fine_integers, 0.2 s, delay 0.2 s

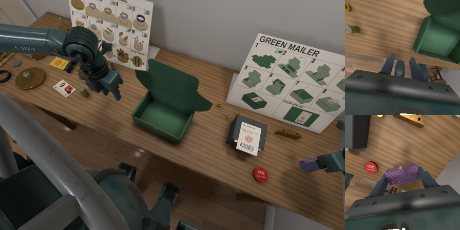R 425 -550 120, 1 0 -100, 59 -81 1, 78. L 374 171 172, 1 -1 -100, -5 -100 1, 40. Base. Camera 166 -127 648, 41 14 -90, 37 -93 3
42466,-55029,11965,29832,9697,162,7779,37365,17102,17209,31356,-712,130,4023,0,0,0

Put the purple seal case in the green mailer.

41756,-44521,12738,30468,7768,104,7282,32064,24492,18597,31377,-95,-32,4023,-15,4,2
